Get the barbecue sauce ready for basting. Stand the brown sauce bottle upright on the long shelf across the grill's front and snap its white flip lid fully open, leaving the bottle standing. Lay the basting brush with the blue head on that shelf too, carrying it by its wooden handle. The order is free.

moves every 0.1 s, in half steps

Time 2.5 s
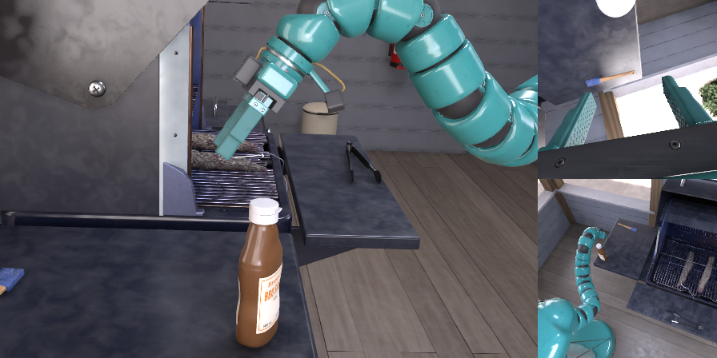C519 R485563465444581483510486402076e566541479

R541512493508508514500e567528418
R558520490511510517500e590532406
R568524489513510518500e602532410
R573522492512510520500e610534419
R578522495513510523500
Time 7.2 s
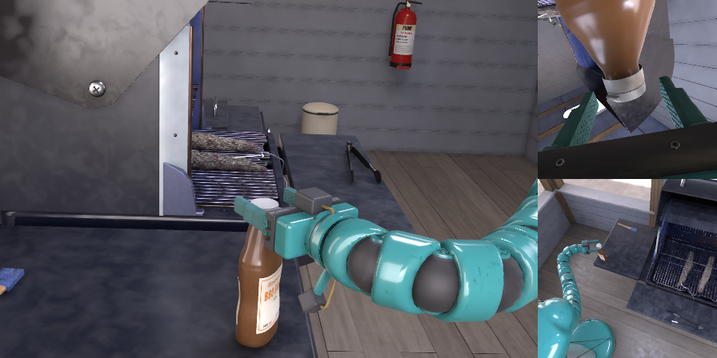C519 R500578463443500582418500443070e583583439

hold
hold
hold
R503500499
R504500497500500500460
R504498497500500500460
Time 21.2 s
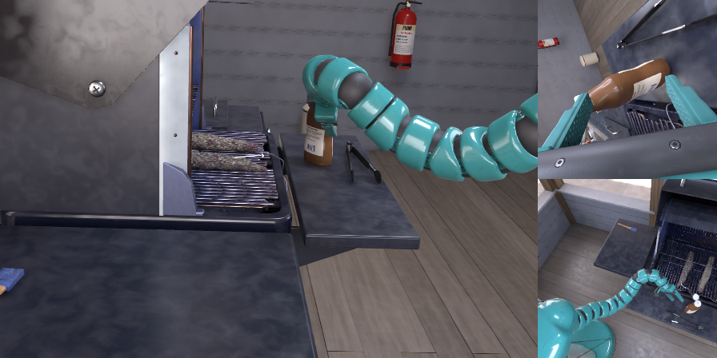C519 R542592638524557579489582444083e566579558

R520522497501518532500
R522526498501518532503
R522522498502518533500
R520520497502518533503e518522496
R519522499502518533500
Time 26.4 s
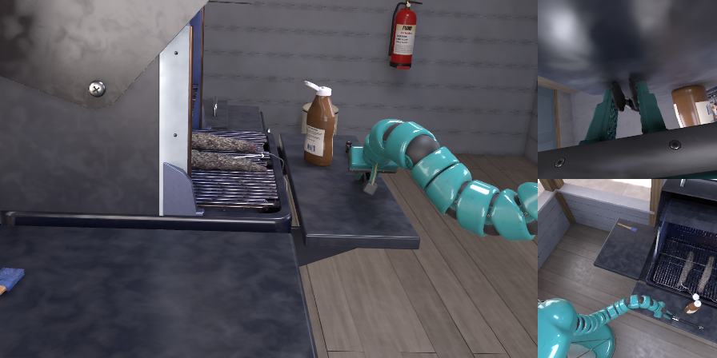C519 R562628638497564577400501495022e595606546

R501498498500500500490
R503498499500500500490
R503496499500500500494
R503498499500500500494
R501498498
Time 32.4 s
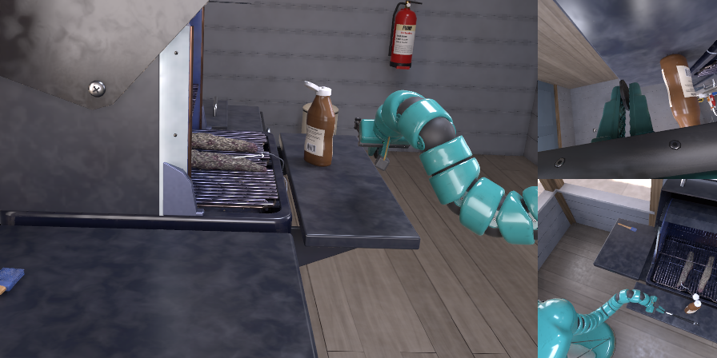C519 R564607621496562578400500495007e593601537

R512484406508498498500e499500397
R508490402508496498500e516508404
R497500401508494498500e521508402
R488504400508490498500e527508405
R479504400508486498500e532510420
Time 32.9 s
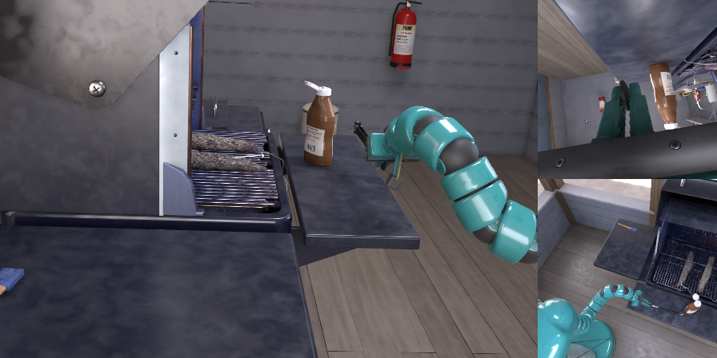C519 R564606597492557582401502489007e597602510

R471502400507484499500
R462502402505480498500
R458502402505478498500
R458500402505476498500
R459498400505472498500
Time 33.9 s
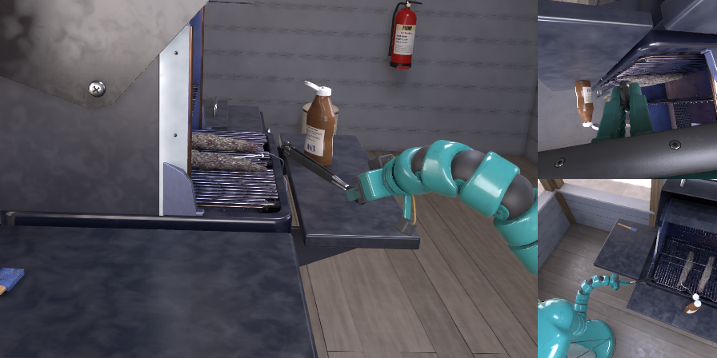C519 R541605541455553572417505445007e613603483

R464492396499468497500
R460490398499468497500e507482458
R452490401497468496500
R442490407496466495500
R434490416497466494500
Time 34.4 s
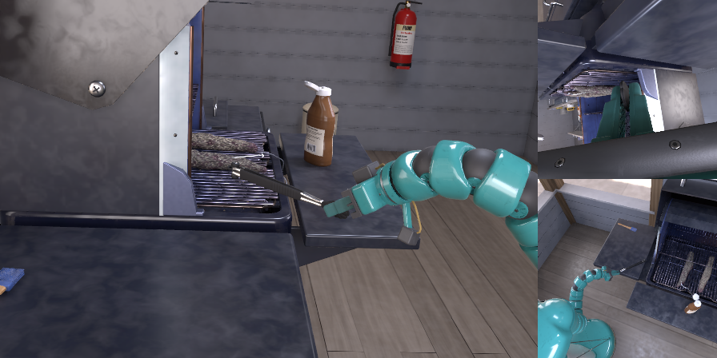C519 R527603516438557555437506422007e613598472

R424490427498468495500
R415492435497468496500
R410490444497468496500
R406490451497468496500
R404490454496468495500e431464506
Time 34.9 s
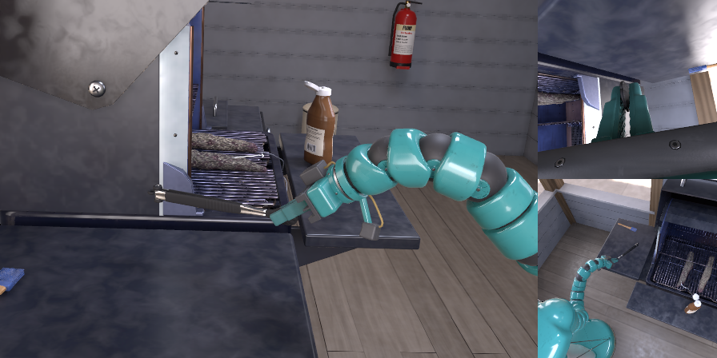C519 R506602502430561537459508409007e597591470

R404490459495470497500
R403494461496470498500
R402490462496470498500
R403492461495470497500
R403492461495470497500
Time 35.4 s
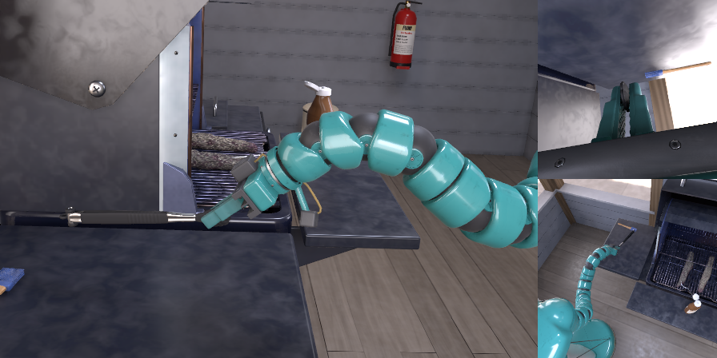C519 R476600492426566513487505401007e576582477

R404492463495470497500
R406490464496470500500
R414490466496472500500
R423492469494474499500
R442492477494480499500
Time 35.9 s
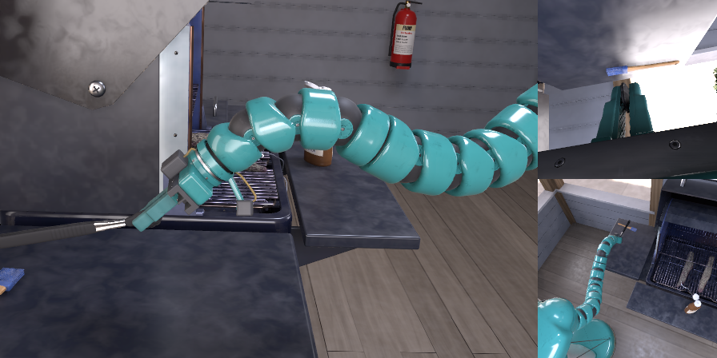C519 R451599483427568494510502401007e554570493

R460494485496484498500
R478498490
R489494496497494501500
hold
hold
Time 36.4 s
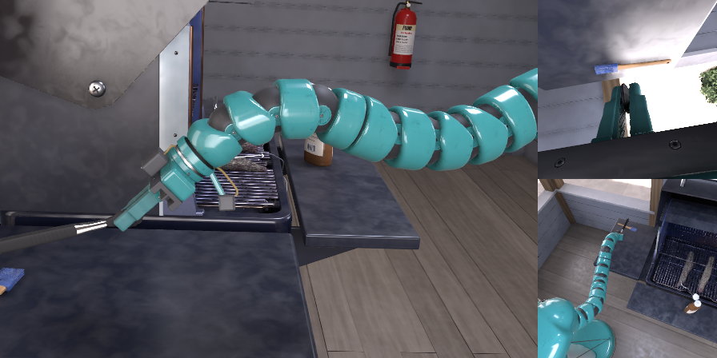C519 R447599482428569488517500401007e547563500

R503498499499500502500
hold
R501502498
R496514495501500498500
R491530495501500494500
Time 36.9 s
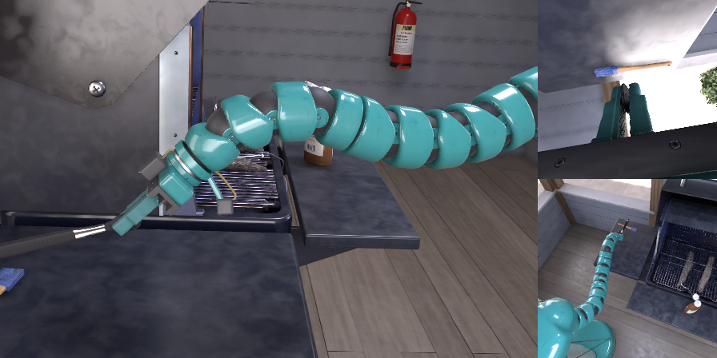C519 R446601482429570488517500401007e546563501

R491538495502500492500
R491538495501500494500
R499538497500500496500
R501524498501500498500
R508516498
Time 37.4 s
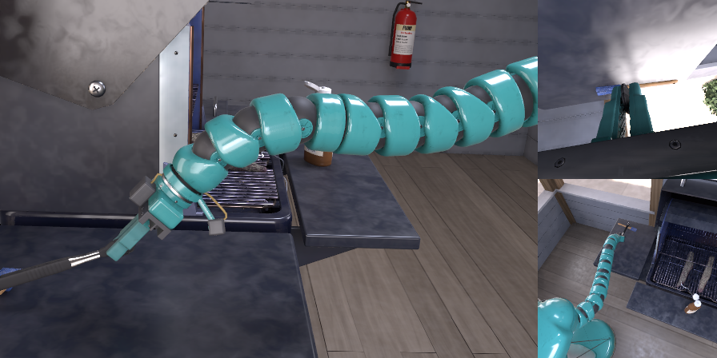C519 R444611481433573489517500401007e541561503

R513506500500500500500
R522504501
R528500499501500498500
R535498499
R542498502
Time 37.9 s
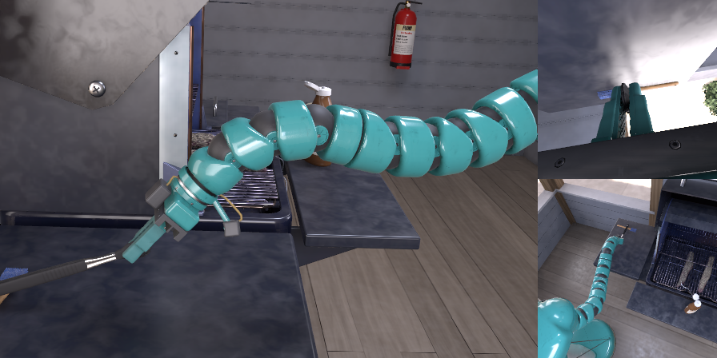C519 R451611482433574489516500401007e547568501

R548496504501500498500
R553496504
R554498505
R554496505501500498500
R554496505
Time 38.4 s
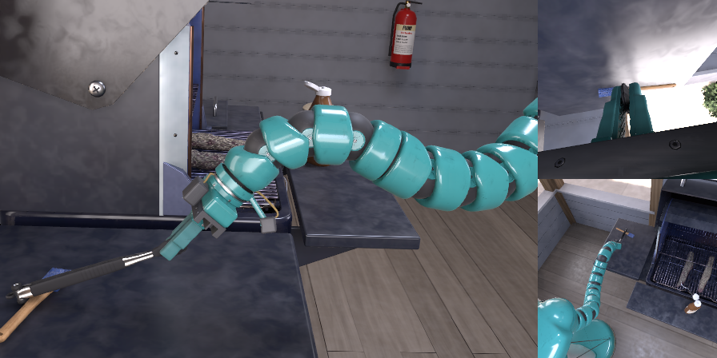C519 R465611484435575489516500401007e560576493

R554496505
R555496503501500498500
R555498503502500496500
R554496502
R552496501e538502473
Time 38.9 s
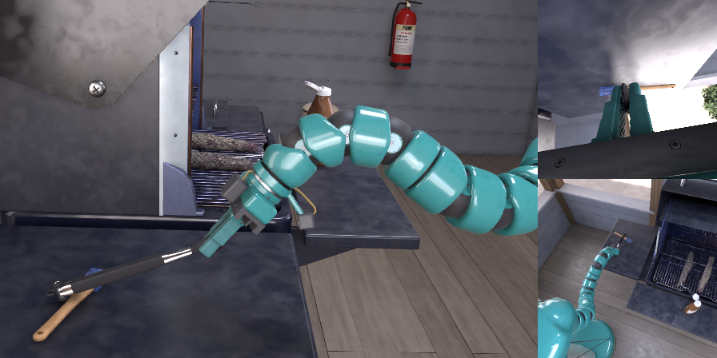C519 R479610486435576489516500401007e571580486

R547500501e530500478
R535498503501500498500e520502488
R519496499
hold
R502498496
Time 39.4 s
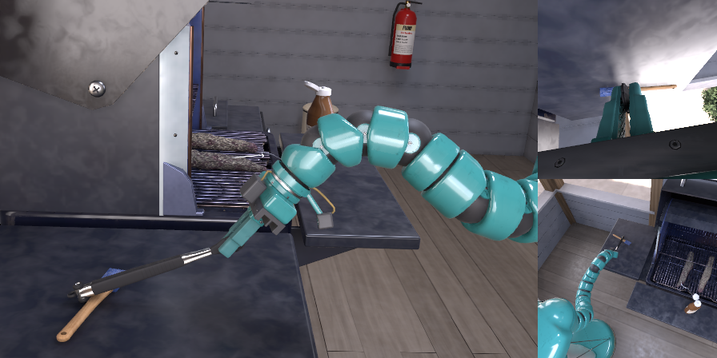C519 R485610487436576489516500401007e577581482

hold
R502498496501500498500
hold
R498496492
R493492485500498500500
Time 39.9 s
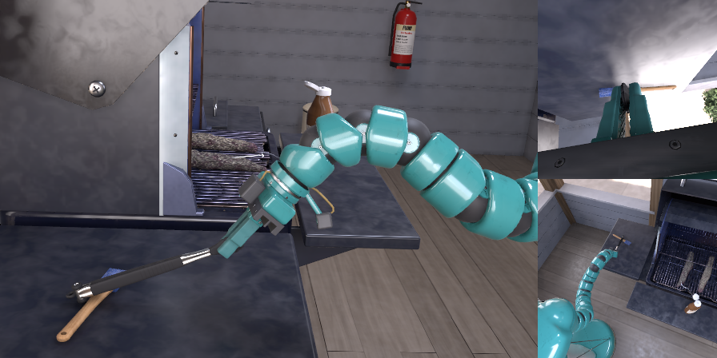C519 R485610486437577489516500401007e577580482

R488492475500496500500
R487492466500496500500
R493496462500496500500
R504500468499496502500
R520502479
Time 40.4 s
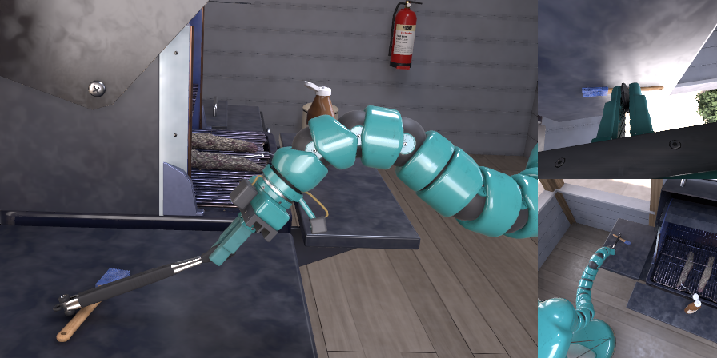C519 R483610478437577487520500402007e575579480

R536500488500498500500
R546496495
R548496499
R549496502501500498500
R552500501
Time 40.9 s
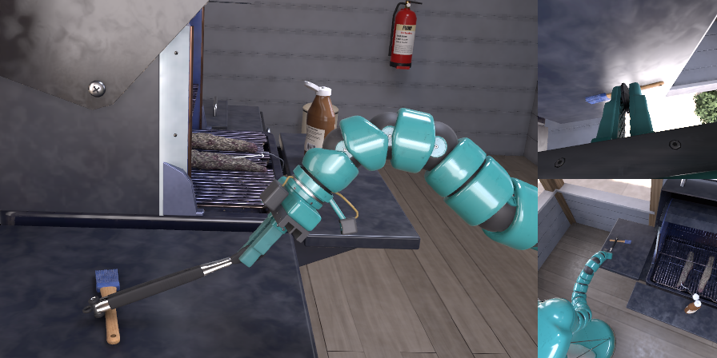C519 R495609478438577487521500402007e584581475

R552498505
R551498507502502496500
R552496510
R553498511e534502489
R550494513e534494487
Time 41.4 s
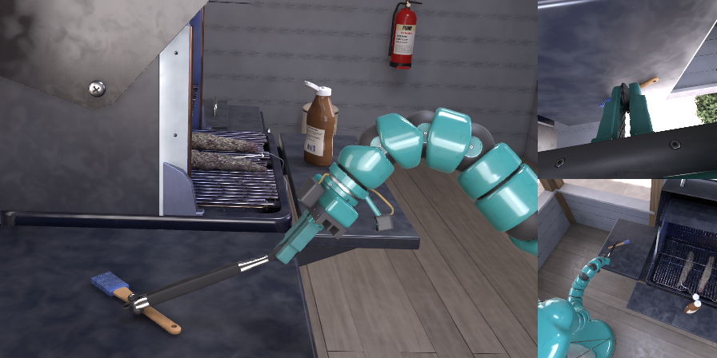C519 R509608480439578487520499402007e594582471

R544492511e535486482
R535478508501504503500e530474475
R521462500500508504500e522462469
R507450495500510504500e510458469
R502450492500512504500e503468474
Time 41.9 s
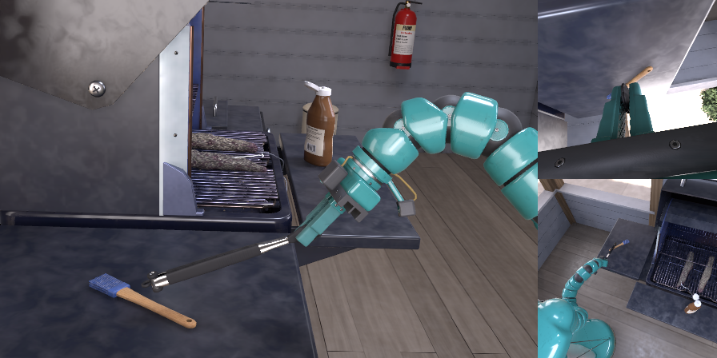C519 R515600481436576490514500401007e600574464

R501462494500510504500e501480482
R499480497
R501492498
hold
hold
R502498501502502501500
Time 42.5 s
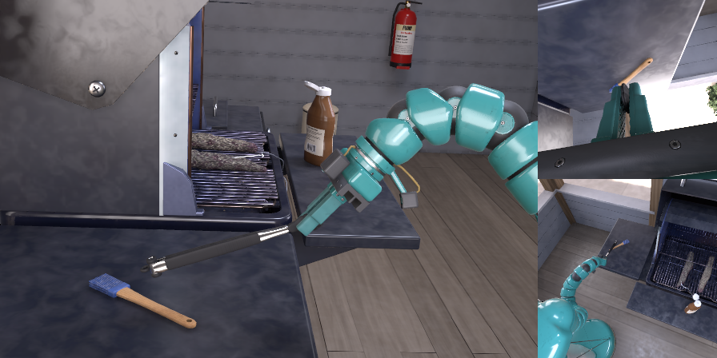C519 R514596481435576493511500401007e600572462

R503496506502504501500
R506494515502508501500
R510492524503514504500
R515492535505522503500
R520492547506528501500
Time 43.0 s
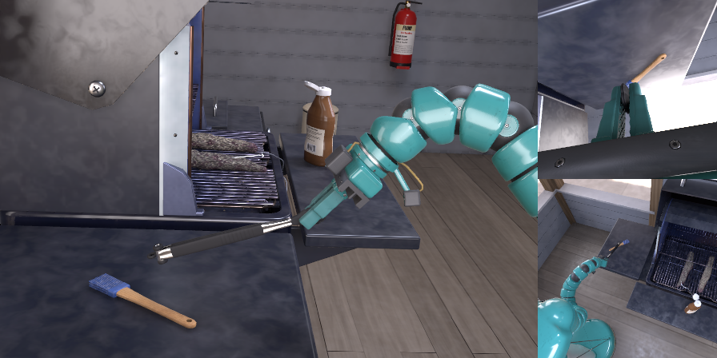C519 R516595486434575502500502400007e601573462

R524492556508532502500
R526494562510534503500
R529494564511536501500
R533496566509536500500e507504495
R534496567508536502500e512494491
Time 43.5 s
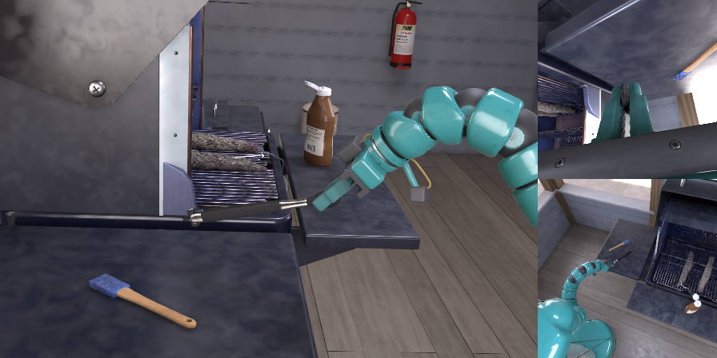C519 R523594503438574528469510406007e603576462

R538496568510538503500e505506498
R540498572511538501500e496520511
R540500577509536500500e491526520
R542502582508536502500e487528527
R543506585508536502500e487530532
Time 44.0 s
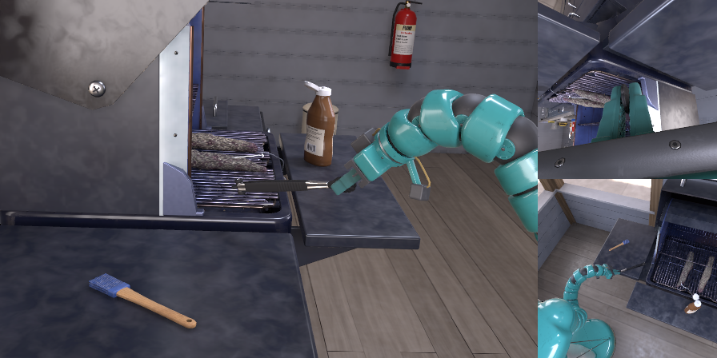C519 R533594524451570553439515423007e602581465

R544506590507536504500e489516528
R542508594505536503500e488504523
R544508595505536503500e483508532
R543508596504534505500e480518544
R542510598504532505500e479522550
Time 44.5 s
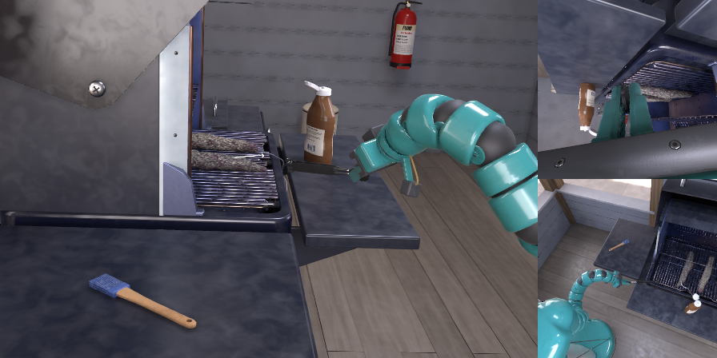C519 R545597550470566569416517448007e598585474

R545510597504530505500e480522553
R546510596504528505500e482520554
R548510595503528506500e483516557
R547510594503526506500e483512557
R547508594502524508500
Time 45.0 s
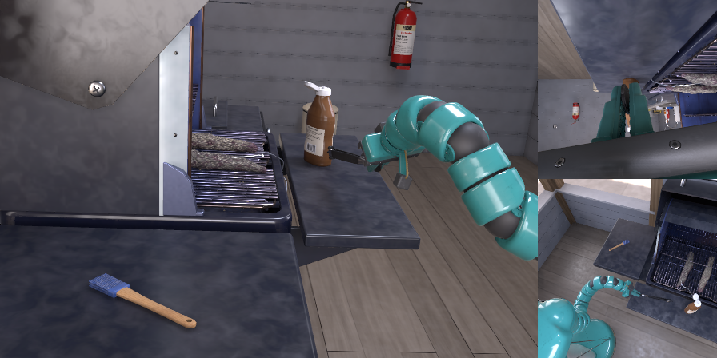C519 R556601574486564576406514470007e593589489

R544508595502522508500
R539506596502522508500
R529506598502518508500e473500570
R520504597501514510500e472494571
R508504598501510510500e474494577
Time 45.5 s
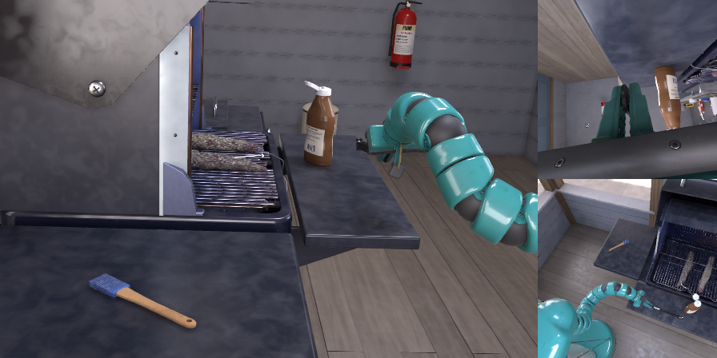C519 R566604603497562578401507491007e587590508

R499506598501508510500e476496581
R491512591502504508500e482500579
R488518585502502508500e489504574
R488528571e494508565
R492532561500498504500
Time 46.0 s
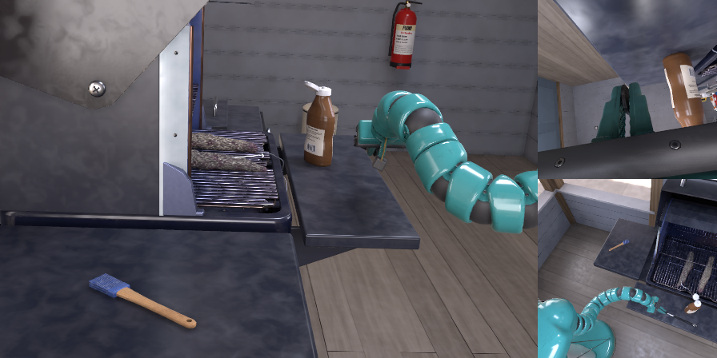C519 R564609627498562579400502497007e583591528

R492538548
R496540537
R496540523499498502500
R497534514
R498530508
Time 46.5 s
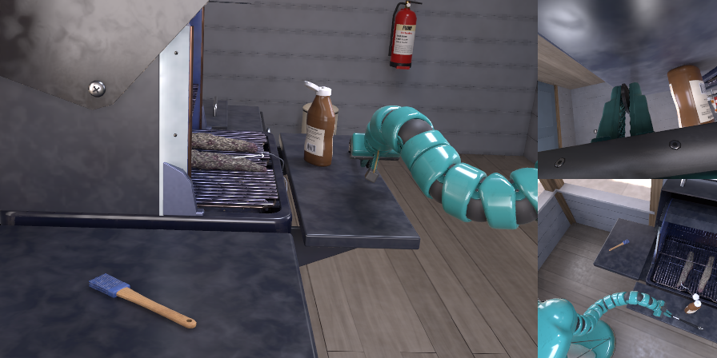C519 R563620637497562578400500496007e585595537

R501530503
R500526500
R501520498
R501512498499500502500
R503506499
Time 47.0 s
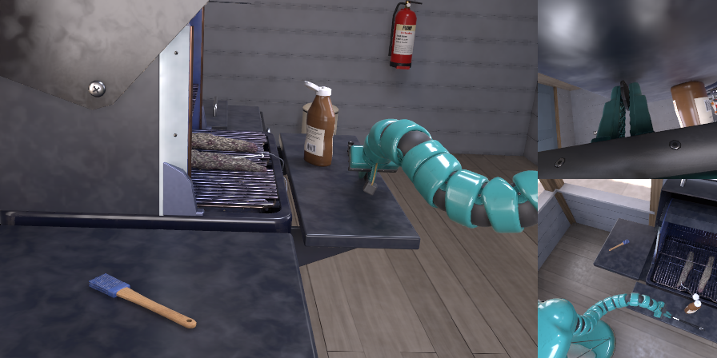C519 R562627638497563578400500496007e587599537

R502502501
hold
hold
hold
hold
R501498498500500500540
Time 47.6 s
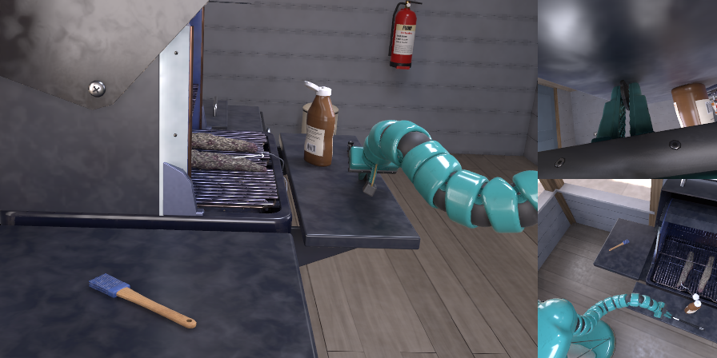C519 R562628638497563578400500496007e587599538

R501498498500500500540
R502496496500500500540
R502496496500500500540
R501498498500500500540
R503498499500500500540
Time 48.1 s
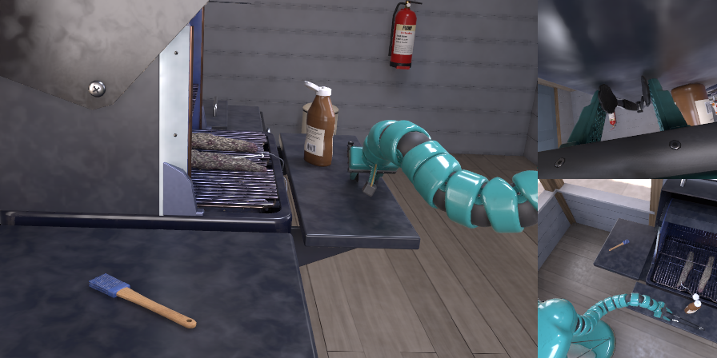C519 R562628638497563578400500496047e587599538

R503496499500498500540
R503498499500500500540
R501498498500500500528
hold
hold
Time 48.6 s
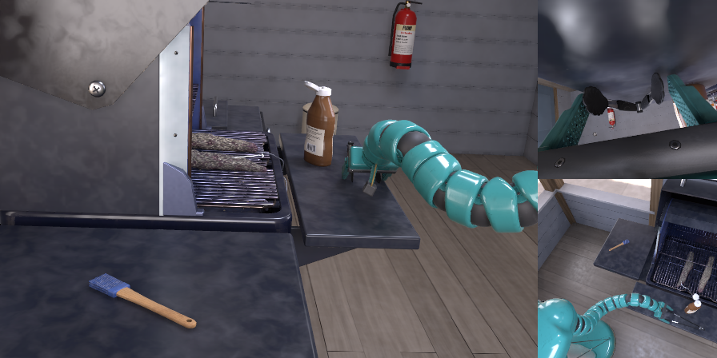C519 R562628638497563578400500495087e587599538

hold
R504494497
R502482496
R501466494
R498452483500498500500e484474487
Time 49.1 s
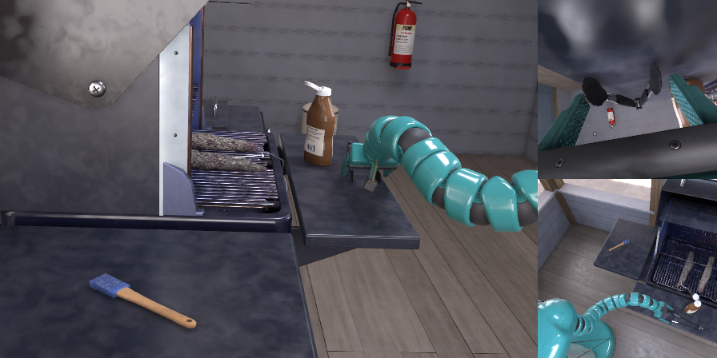C519 R562624638496563578400500495092e586598538

R490448467e480468473
R477456446498494499500
R463466430498488499496
R452482417499484497500
R441496408497482496494
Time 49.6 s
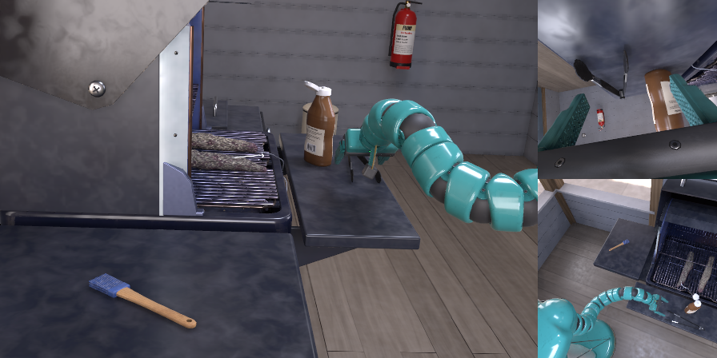C519 R554614623490564576401500487092e582591525

R436502404497482496500
R437502402496482498500e496490432
R439500403496482498500e498488433
R441500404498482499496e500488438
R441500404499482497500
